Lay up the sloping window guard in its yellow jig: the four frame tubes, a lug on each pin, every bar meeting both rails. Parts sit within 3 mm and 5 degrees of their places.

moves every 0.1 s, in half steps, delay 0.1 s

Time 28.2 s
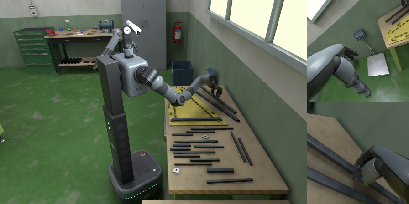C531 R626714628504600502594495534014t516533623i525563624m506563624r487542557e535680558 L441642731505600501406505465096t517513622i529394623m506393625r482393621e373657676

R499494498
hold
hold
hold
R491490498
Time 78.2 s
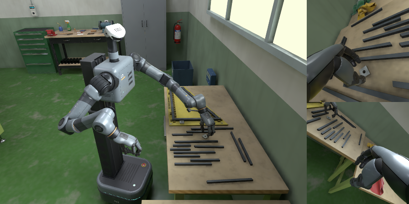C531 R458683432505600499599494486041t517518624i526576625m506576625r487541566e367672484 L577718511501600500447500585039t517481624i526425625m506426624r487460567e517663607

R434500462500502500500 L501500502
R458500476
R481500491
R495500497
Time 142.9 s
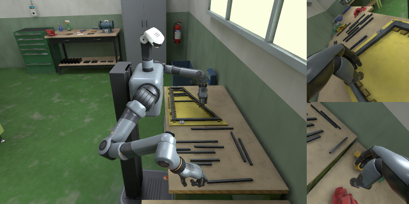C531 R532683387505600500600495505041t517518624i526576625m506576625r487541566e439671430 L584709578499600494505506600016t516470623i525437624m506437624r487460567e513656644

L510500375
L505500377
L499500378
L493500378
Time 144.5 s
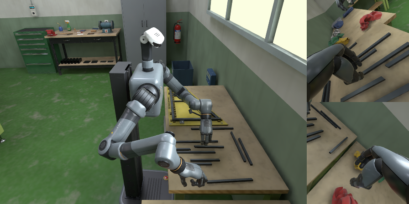C531 R532683387505600500600495505041t517518624i526576625m506576625r487541566e439671430 L561709473498600494504506600016t516470623i525437624m506437624r487460567e546683582

L428516399e505492418
L442524422e493498436
L462528450e485506458
L481526476e487506481
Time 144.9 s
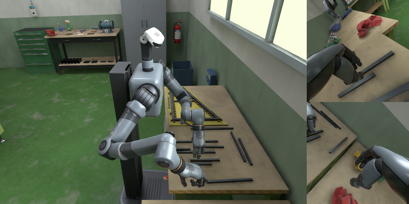C531 R532683387505600500600495505041t517518624i526576625m506576625r487541566e439671430 L547712454499600494504506600016t516470623i525437624m506437624r487460567e546683567

L494520493e493506496
L498512499
hold
hold
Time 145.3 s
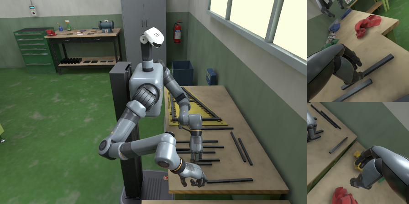C531 R532683387505600500600495505041t517518624i526576625m506576625r487541566e439672430 L545716451499600494504506600016t516470623i525437624m506437624r487460567e545684567

hold
L501508502
L501518504
L501524502501498502500
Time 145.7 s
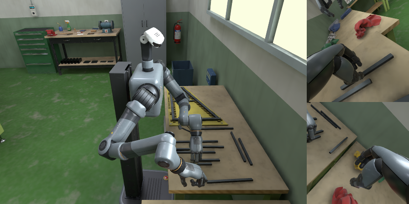C531 R532683387505600500600495505041t517518624i526576625m506576625r487541566e439671430 L545718452499600494504506600016t516470623i525437624m506437624r487460567e545684567

L500526500
L498524499
L499520498
L499512498
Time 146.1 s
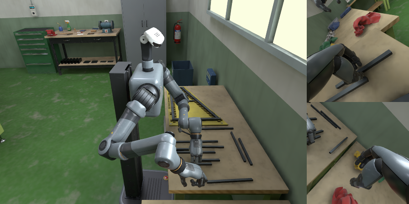C531 R532683387505600500600495505041t517518624i526576625m506576625r487541566e439671430 L545722452498600494503506600016t517469623i525437624m506437624r487460567e543685567

Lt500501501
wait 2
L501502502t500498500i500502500m500502500
L501504502t500495500i500504500m500504500
Li500504500m500504500
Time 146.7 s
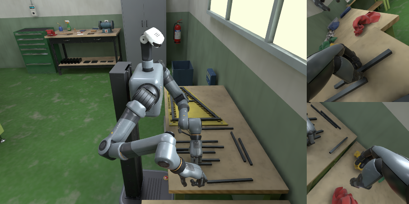C531 R532683387505600500600495505041t517518624i526576625m506576625r487541566e439671430 L545723451498600494503506600014t517468624i525438624m506438624r487460567e543685567

Lt501500500i500505500m500505500
Li500505500m500502500
Lt502485495i500506498m500505497r500500499
L500506500t503470488i499511495m500511494r500500497
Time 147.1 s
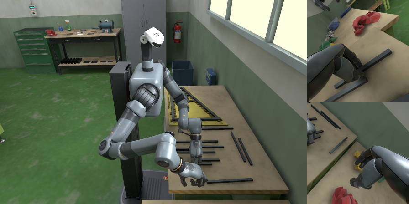C531 R532683387505600500600495505041t517518624i526576625m506576625r487541566e439671430 L545723451498600494503506600010t517468624i524442625m506442625r487460567e543685567

Lt505461480i499516492m500515491
Lt505463482r500500497
L501502498i499517492m500516491r500500497
L501498498r500500497
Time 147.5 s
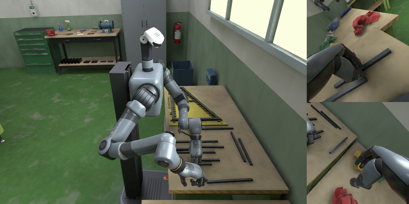C531 R532683387505600500600495505041t517518624i526576625m506576625r487541566e439672430 L545723452498600494503506600006t516464623i524442624m506442624r487459563e543685567

L500492500i499518492r500500497
L500478500
L500466500t506465482r500499497
L500464500
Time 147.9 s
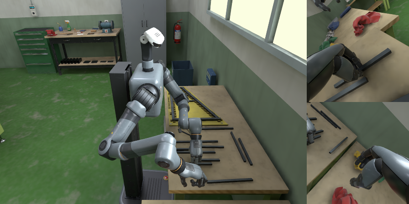C531 R532683387505600500600495505041t517518624i526576625m506576625r487541566e439672430 L545721451498600494503506600006t516464623i524442624m506442624r487459560e544684567

L500466500
L500476500r500499499
hold
hold
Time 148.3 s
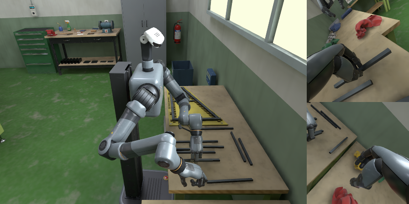C531 R532683387505600500600495505041t517518624i526576625m506576625r487541566e439671430 L545715451498600494503506600006t516464623i524442624m506442624r487458557e545684567

L503490505
L508480516
L523472539
L540470566
